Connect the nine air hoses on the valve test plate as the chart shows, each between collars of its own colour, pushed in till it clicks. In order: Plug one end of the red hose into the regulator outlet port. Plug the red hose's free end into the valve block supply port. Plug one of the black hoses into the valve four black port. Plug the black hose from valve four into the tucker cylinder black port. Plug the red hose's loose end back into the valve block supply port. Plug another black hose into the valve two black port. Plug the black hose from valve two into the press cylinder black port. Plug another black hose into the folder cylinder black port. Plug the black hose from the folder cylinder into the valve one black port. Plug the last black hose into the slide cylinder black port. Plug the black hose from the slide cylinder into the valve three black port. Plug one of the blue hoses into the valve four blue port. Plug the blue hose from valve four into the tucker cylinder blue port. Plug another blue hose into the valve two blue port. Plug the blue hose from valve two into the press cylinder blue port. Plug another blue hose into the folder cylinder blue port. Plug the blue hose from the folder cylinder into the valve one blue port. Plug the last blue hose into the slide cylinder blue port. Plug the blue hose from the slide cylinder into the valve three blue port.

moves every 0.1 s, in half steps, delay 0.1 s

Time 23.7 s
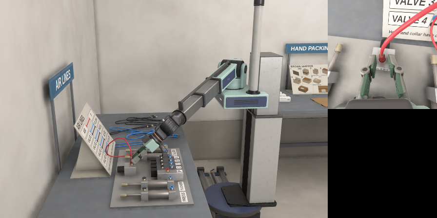C517 R464673622426565483478500597026e519631652

R520482508
R540464516500500497500
R562446536502500489500
R573438560505502477500
R567442580507504466500
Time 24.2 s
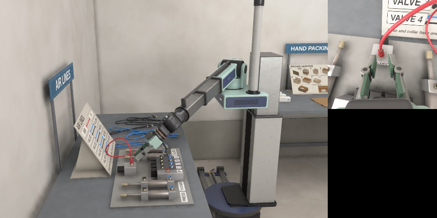C517 R471667625428568483478500597026e526622657

R556454592509504459500
R544466593510504454500
R534474592510504454540
R527480591509504453540
R521484591509504453540
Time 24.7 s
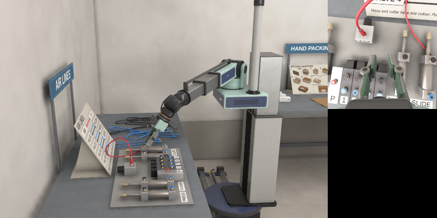C517 R482658645451587490481500598026e523606672

R518486591510506452540
R517486590510506452540
R517486590507506452527
R517488590507504452500
R517486590507504452500
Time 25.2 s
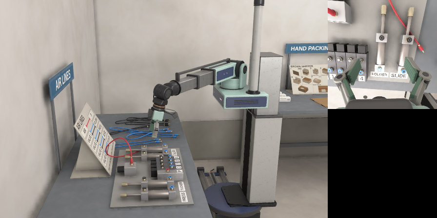C517 R486655664483599497484500599096e510598686

R517486590507504452500
R517488590507506452500
R518490591507506452500
R518490591507504452500
R520492593506504453500
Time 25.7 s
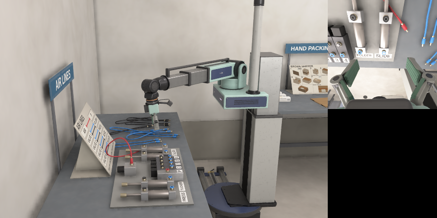C517 R490652683518598502488500599096e497596701

R520496587506504456500
R521502580504504460500
R522510564505502469500
R520518549504500479500
R514516529
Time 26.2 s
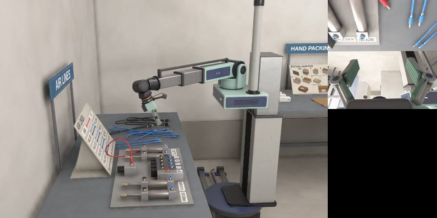C517 R494652700545589504490500600096e488601714

R507510513501500496500
hold
hold
hold
R491504497499492504460
R484506496499482507460
